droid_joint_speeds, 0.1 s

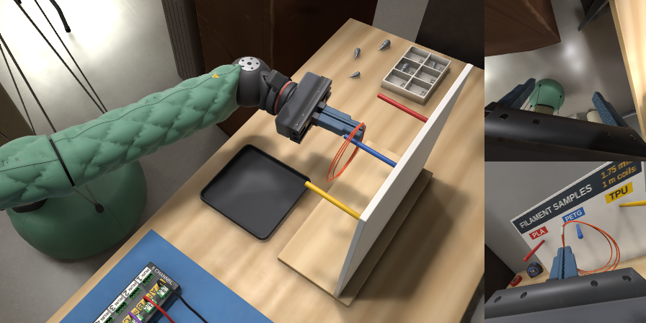R joints 12 55 -27 100 -37 -68 108, 795 -656 168, 71 -70 -3, -69 -69 -23, 1. L joints 82 17 -98 101 80 -82 85, 681 -127 185, 0 0 -100, 0 -100 0, 110. Torso joints 854. Camera 557 -1074 713, 7 59 -81, 98 -18 -5

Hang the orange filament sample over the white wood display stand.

[0.11, 0.00, -0.05, -0.31, -0.12, 0.36, 0.25, 1.00, 0.00, 0.00, 0.00, 0.00, 0.00, 0.00, 0.00, 0.00, -0.003]
